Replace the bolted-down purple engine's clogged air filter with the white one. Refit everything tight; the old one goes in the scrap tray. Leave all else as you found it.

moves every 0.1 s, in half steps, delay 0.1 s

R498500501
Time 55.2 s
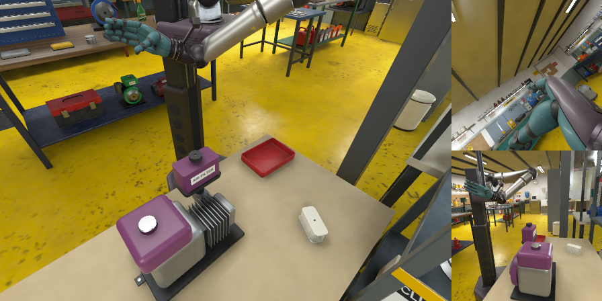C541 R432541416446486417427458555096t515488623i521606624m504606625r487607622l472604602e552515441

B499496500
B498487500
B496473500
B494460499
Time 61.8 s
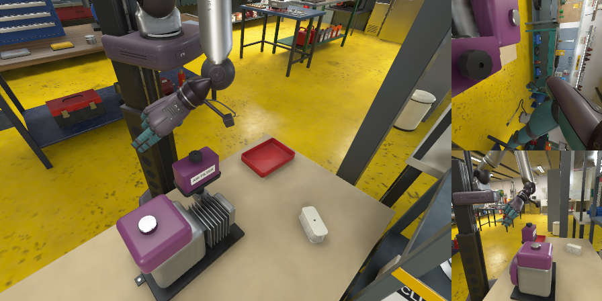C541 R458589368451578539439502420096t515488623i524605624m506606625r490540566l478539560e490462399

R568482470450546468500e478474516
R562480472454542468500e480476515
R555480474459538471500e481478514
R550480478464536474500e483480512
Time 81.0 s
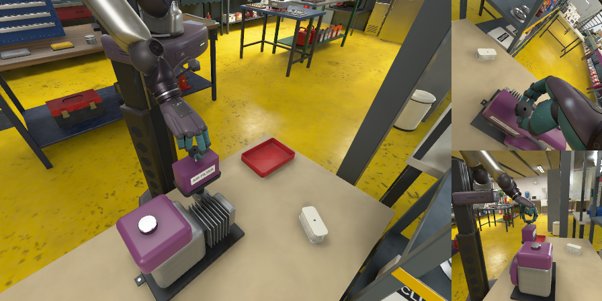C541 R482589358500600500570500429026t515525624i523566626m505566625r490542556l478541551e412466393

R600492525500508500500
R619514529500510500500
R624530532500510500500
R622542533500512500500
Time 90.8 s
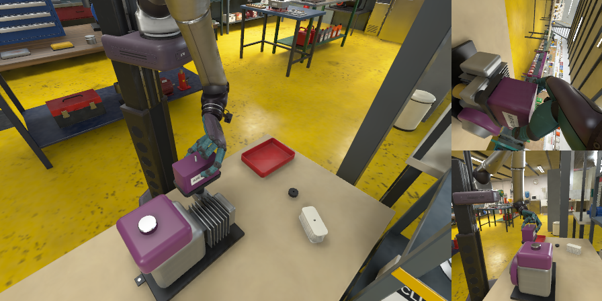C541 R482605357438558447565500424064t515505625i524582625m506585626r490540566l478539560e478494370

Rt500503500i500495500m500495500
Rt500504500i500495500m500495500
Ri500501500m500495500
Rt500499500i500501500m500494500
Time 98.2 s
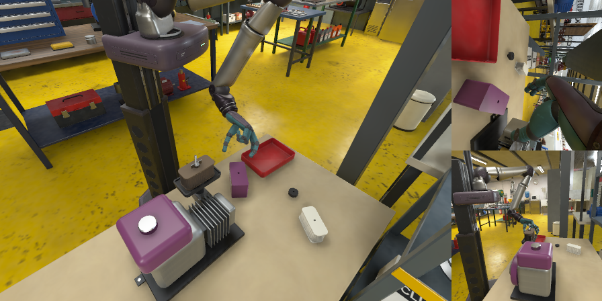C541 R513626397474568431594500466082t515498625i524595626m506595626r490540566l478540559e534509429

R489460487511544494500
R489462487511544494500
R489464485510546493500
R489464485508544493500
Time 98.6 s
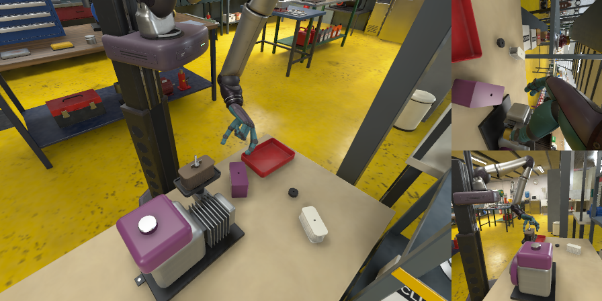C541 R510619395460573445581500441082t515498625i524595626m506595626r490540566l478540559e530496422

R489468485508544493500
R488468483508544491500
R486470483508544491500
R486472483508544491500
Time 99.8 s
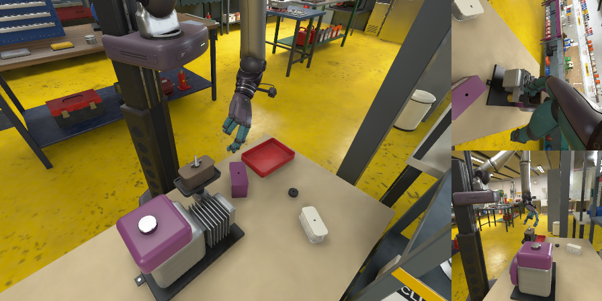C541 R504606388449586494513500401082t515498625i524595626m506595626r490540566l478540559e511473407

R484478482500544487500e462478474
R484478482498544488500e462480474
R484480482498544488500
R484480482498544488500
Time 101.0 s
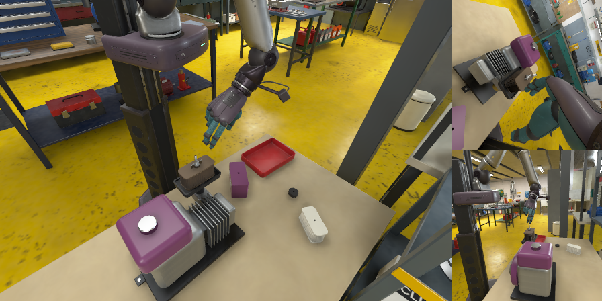C541 R497596379476595520436500423082t515498625i524595626m506595626r490540566l478540559e493464398

R481480481491544492500
R481480481491544492500
R479480479491544492500
R479482479491544492500
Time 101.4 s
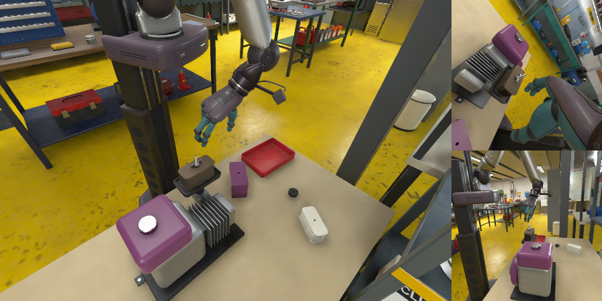C541 R494593375486597520418500443082t515498625i524595626m506595626r490540566l478540559e488462397

R478480478489544493500e474492490
R480480477488544495500
R478480476489544497500
R475482474489544497500
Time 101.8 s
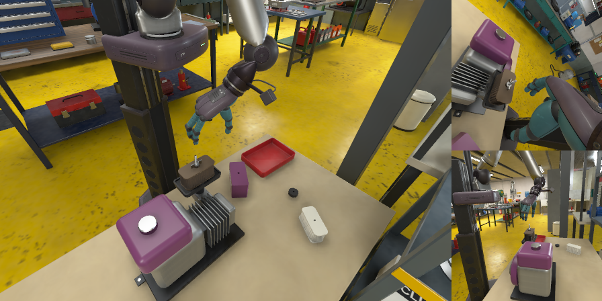C541 R491589371494599516405500467082t515498625i524595626m506595626r490540566l478540559e484460396

R474482472489544497500
R474482471489544497500
R473484467489544497500
R469488464489544499500e480504483
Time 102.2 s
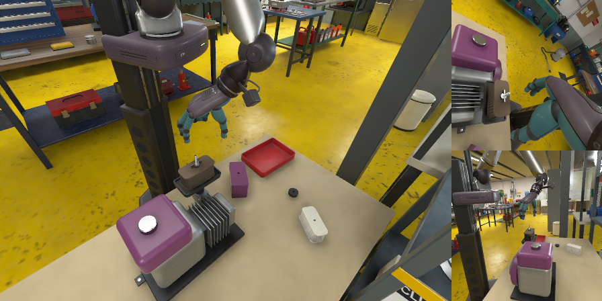C541 R487586365499600509400500494082t515498625i524595626m506595626r490540566l478540559e481459395

R469496462487544500500e483512478
R469508464488542502500e489520472
R478528471490538501500
R486540483492532502500
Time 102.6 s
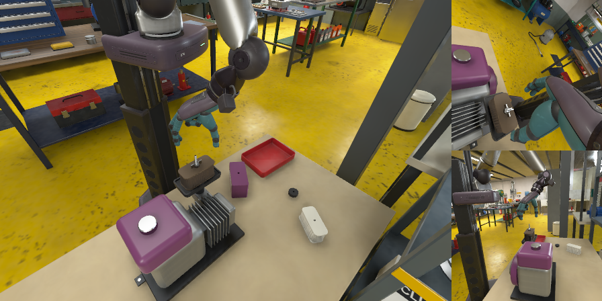C541 R482588358501600502402500520082t515498625i524595626m506595626r490540566l478540559e479462391

R492534494494520502500
hold
hold
hold
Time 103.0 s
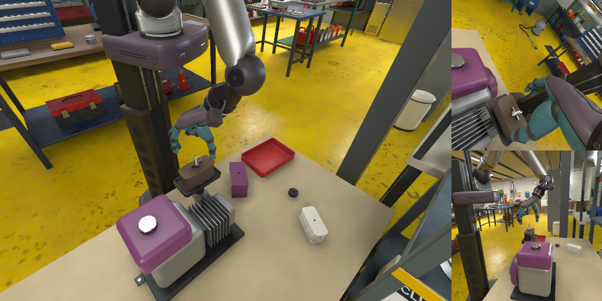C541 R481592357500600500404500529082t515498625i524595626m506595626r490540566l478540559e480466388

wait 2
Rt500499500i499502500m499494499
Rt500496500i496505500m498473491
Rt500492499i493508499m499458474
Rt500491498i493508498m500459458
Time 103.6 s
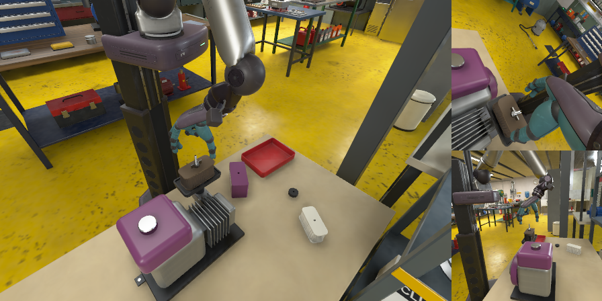C541 R481592357500600500404500529078t515496625i522599626m505578621r490540566l478540559e480466388

Ri495505498m501474459
Rm500490478
Rm501497490
Rm500500496
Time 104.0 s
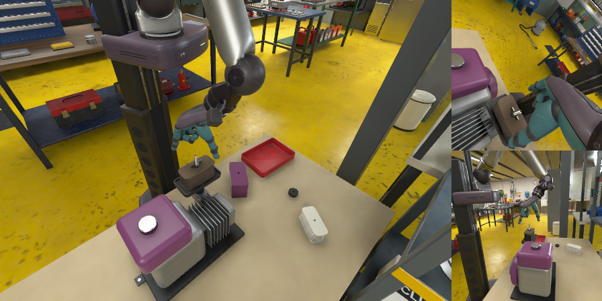C541 R481592357500600500404500529070t515488623i516603625m506544578r490540566l478540559e480466388

hold
Rm500500498
hold
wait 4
R501512502t500518502i499488501
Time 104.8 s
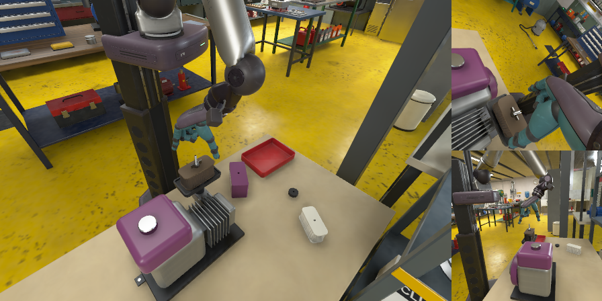C541 R481592357500600500404500529070t515488623i516602625m506544574r490540566l478540559e480466388

R501528502
R501540502t500516501
R501544504t500511500i500492499
R501538504t500512500i500491500
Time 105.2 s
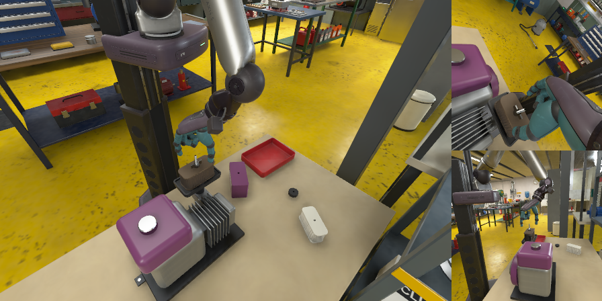C541 R482598357500600500404500529045t515507625i515589626m506544574r490540566l478540559e483470386

R501528504t500514500i500490500
R499516503t500511500i500489500
R498506501499500498500t500509500i500489500
Rt500508500i500487500
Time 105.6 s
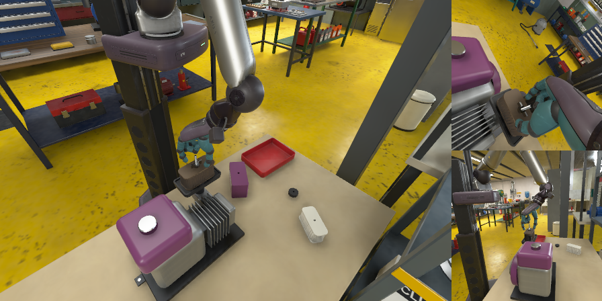C541 R482602357500600500404500529024t515521625i515576626m506544574r490540566l478540559e484473385

Rt500509500i500487500
Rt500503499i500494499
Rt502518495i503481494m500500498r500500498l501500499
Rt500504499i501493499m501500500r501500500l501499501
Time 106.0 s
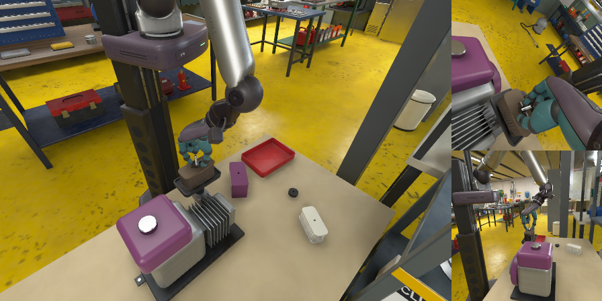C541 R482602357500600500404500529009t515530624i516563625m506544574r490540566l478540559e484472384

R499500503500496500500t502518495i503481494m500500498r500500498l501500499e508500506
R501500502500478500500t503525488i505473486m500500497r500500497l500500497e523494518
R501500502500454500500t504530484i507469481l501500497
R502498499500438500500t502521490i505477488m500500497r500500497l501501497
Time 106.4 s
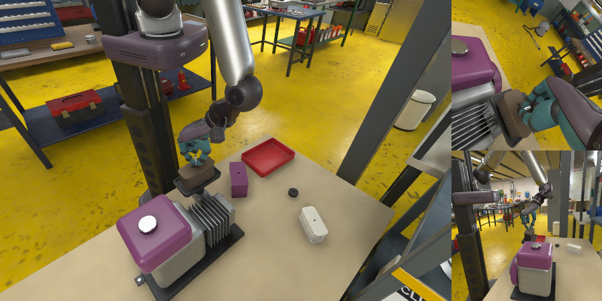C541 R482602358500600500402500517000t518540621i517555623m506544571r490540563l479539556e487471387

R500498500500432500500t499515494i503482492m500500497r500500497l501501498
R501498497499432498500t496506498i502489496m500500497l500500498
R501500496499430498500t494500500i500495499m500500497r500500497l500500498e516480531
R503502491499430498500t491498500i497497499m500500497l500500498
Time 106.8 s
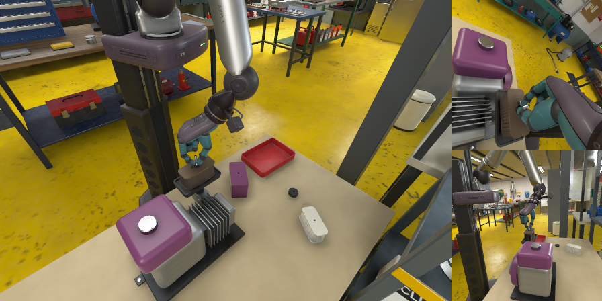C541 R481602358500600501403500477000t521539622i517556624m506544567r490540560l479540554e491468393

R503502495500428500500t494499501m500500497r500501498l500501498
R503502495499428498500t494498501i500498500m500501498e525486534
R505502494499428498500t493497501i500501500m500500501r499502500l500500501
R506502494499430498500t492496501i500502500m500500503r500501502l500500502e532494534
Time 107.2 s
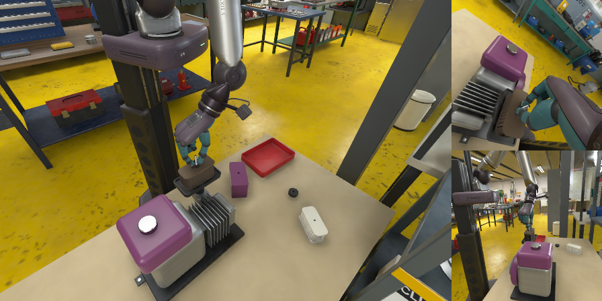C541 R481601358500600501420500439000t523538622i516557625m506544565r490541558l479541552e494465398

R507502496500434500500i500502500m500499504r500500503l500499503e522498522
R504504499500452500500i500502501m500500504r500499504l501499503e509498510
Rt499500500i501496500m500500502
R499500503r500500501
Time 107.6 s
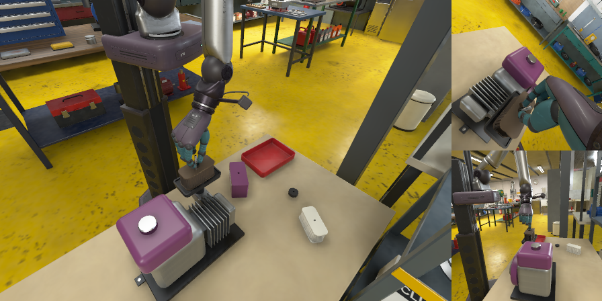C541 R482602357500600501443500418003t516534623i516561625m506544569r490541562l479539556e497465401

Rm500500499r500501499l500501499
Rt499502500i500495499
R497500499500498500500t499500500i500496499
R491500478500484500500t499493501i499504500m500500501r500499501l500500501e484502482
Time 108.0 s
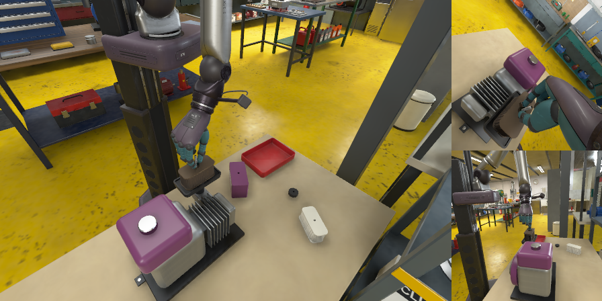C541 R482602357500600500443500418002t516535624i516560626m506544569r490542561l479540555e497465401

R480500458500470500500t499479502i499520501m500499503r500499503l500499503e451500457
R471500461500460500500t500471501i499531500m500500505r500499505l500498503e414494439
R468502479500456500500t501475499i500527499m500499504r500499503l501499503e391492436
R472502486499454498500t499482498i500515499m500501503r500500502l500500502e387496442
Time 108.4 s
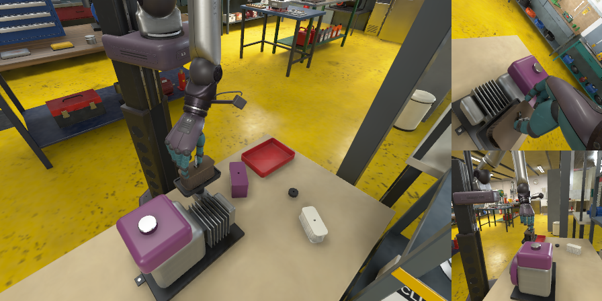C541 R478602351499600501462501408043t519507625i515586626m507543573r490540565l479539558e485464393

R477500482499454498500t495489498e389500449
R488498468499454498500i500501500e396502458
R500498460497454499500t495499499e405506465
R518498458497454499500t495502500e419508471
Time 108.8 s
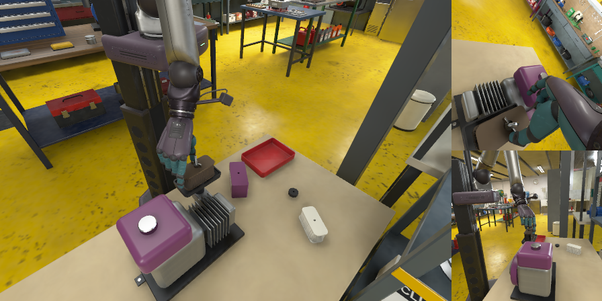C541 R476602347499600501489501401058t516495623i515591625m507544574r490540566l478539560e467464385

R532498462497454499500t496504500e430510478
R547498475500454500500t497506501e441512481
R555498489500454500500t500507501e448512483
R557496507499458498500t502507501e453512485
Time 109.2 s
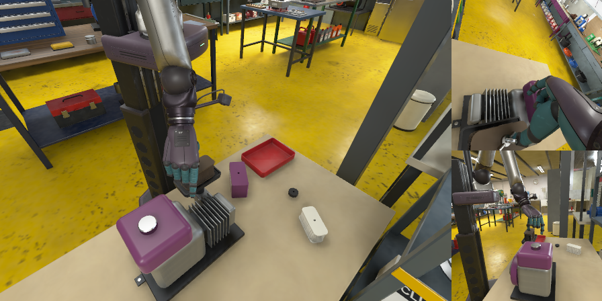C541 R483602342499600501517501401055t509497623i515591625m507544574r490540566l478539560e457466382

R550498524499464498500t505507501e458512488
R533500538499478498500t506506501e461512489
R515500546t507503501e462510491
R493498544t507500500e454510494
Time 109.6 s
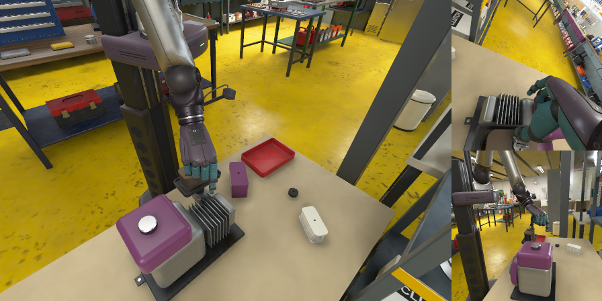C541 R490602347499600500533500406045t513507624i515591625m507544574r490540566l478539560e450467380

R476498537t505497500e442510495
R464500524t504496500e432512497
R457500510t502493500e427514500
R458500492t499493500e429514502
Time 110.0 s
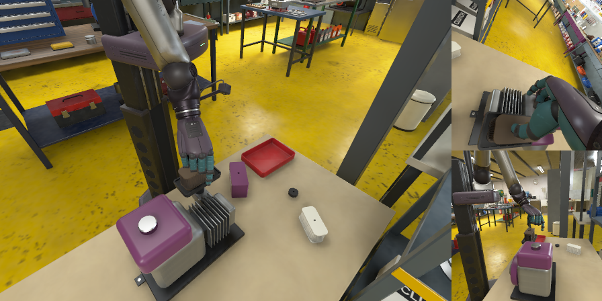C541 R485602351500600500533500405045t520507625i515591625m507544574r490540566l478539560e440469379

R463500476t497493500e436514504
R478498463t495494499e450516501
R493498458t494496499e465516496
R510498459t493500500e482518491
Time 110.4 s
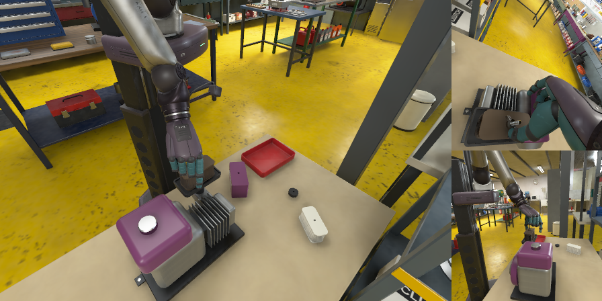C541 R481602346500600501532501405055t520497624i515591625m507544574r490540566l478539560e430472379

R525498467t493503500e496518489
R538498480t495505500
R543498497t498507500
R538498515t501507501
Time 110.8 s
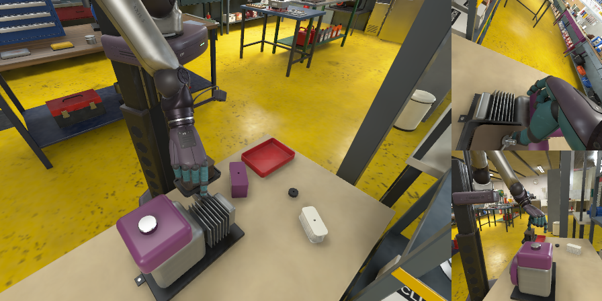C541 R486602342500600501533501405053t510500623i515591625m507544574r490540566l478539560e431474377

R531500530t503505501
R515500541t505504501
R502500546t507501501
R482500542t507498500
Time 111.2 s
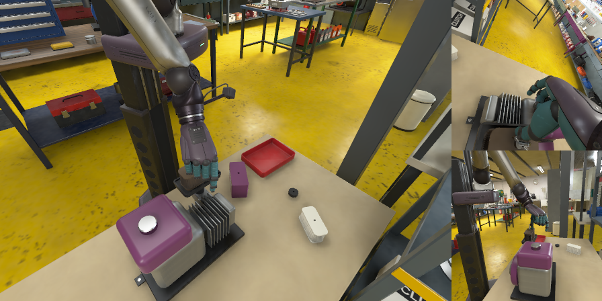C541 R490602348500600500533500406044t512508624i515591625m507544574r490540566l478539560e433475377

R468500531t505496500
R459500515t503493500
R457498497t500492500
R462498481t498493499
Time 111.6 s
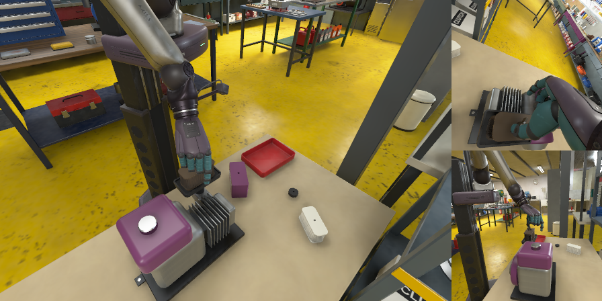C541 R484602351500600500532500405047t520505625i515591625m507544574r490540566l478539560e427475378

R473498469t496494499
R487498460t495496499e482508502
R503498457t494499500
R520498464t493502500
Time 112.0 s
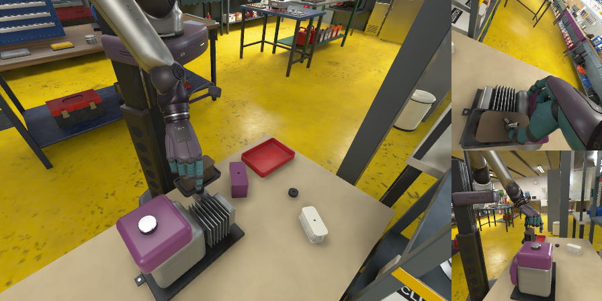C541 R481602345500600501532501405056t518497624i515591625m507544574r490540566l478539560e424475379

R534498475t494505500
R542498493t497506500
R542498508t500507500
R534500527t503505501
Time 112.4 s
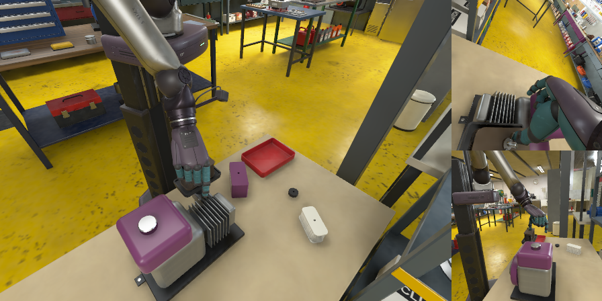C541 R487602342500600500533500405051t509501623i515591625m507544574r490540566l478539560e429476377

R523500539t505504501
R504500545t506502501
R489498543t507499501
R471498534t506497500
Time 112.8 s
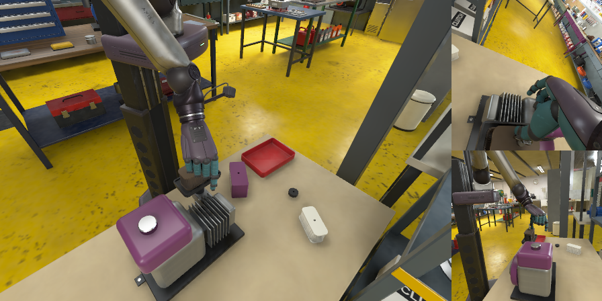C541 R489602349500600500533500405044t514508625i515591625m507544574r490540566l478539560e429477376

R462500520t504494500
R457500503t501492500
R458500488t498492499
R468498472t496494499e485492511
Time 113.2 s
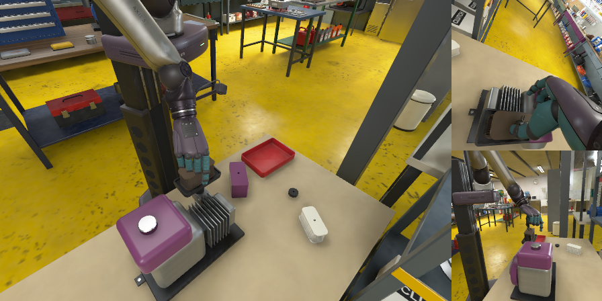C541 R483602350500600500533500405049t521503625i515591625m507544574r490540566l478539560e424476378

R482498462t495496499e500492506
R499498458e515494500
R515498462e525498492
R531498471t496503500e532500488
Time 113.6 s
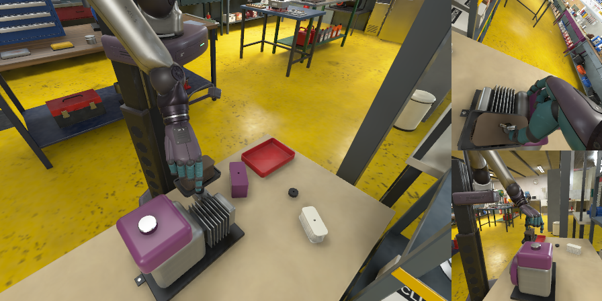C541 R482602344500600501532501405055t517497624i515591625m507544574r490540566l478539560e425475379

R541498485t498504500e538502486
R543500503t500505501e532502488
R538498521t502505501e529502491
R526498536t504504501
